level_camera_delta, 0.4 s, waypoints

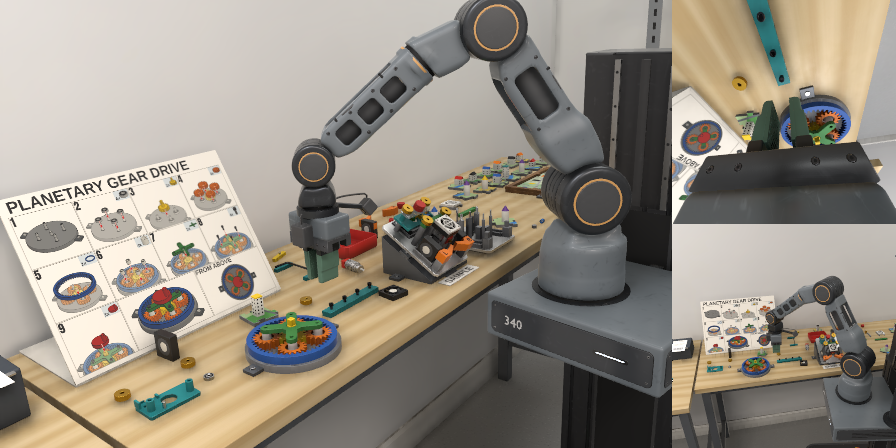R -49 397 1021, 0 100 0, 68 0 -73, 16. Base. Camera 482, -2 29 96, 100 7 0

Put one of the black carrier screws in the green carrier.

R509520511501488500500 B500500500
